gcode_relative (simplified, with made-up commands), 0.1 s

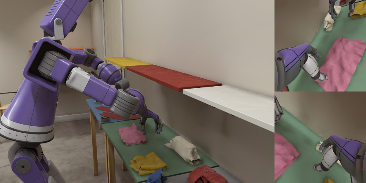R 500 -46 94, 1 0 -100, 100 7 1, 55, tips 15 12 124, 21 81 126, 4 82 125, -13 82 121. L 488 205 82, -13 10 -99, -83 54 16, 66, tips 15 -7 124, 21 -88 125, 4 -87 125, -13 -88 121. Base. Camera 17 -1287 605, 31 93 -22, 95 -32 -2

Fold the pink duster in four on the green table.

T1 G91 G1 X-2.1 Y-11.4 Z2.1 A0.0 B0.0 C0.0 S55.1
T2 G91 G1 X-3.0 Y-4.7 Z0.8 A0.0 B0.4 C-3.6 S65.7
